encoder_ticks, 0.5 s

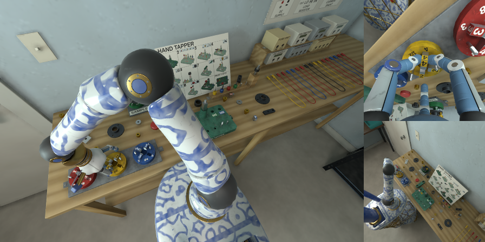R joints -22 32 46 111 -37 57 63, 309 326 57, 8 -14 -99, 91 41 2, 51, tips 0 -13 147, 11 8 147, -65 38 147. Torso joints 521. Base. Head -22 55. Camera 7 124 675, 53 -21 -82, -37 -93 0
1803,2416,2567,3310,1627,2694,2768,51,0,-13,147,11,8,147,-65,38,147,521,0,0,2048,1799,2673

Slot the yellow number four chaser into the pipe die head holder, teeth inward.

1802,2420,2565,3310,1627,2690,2770,36,0,-6,145,3,-2,141,-64,38,147,521,0,0,2048,1799,2673
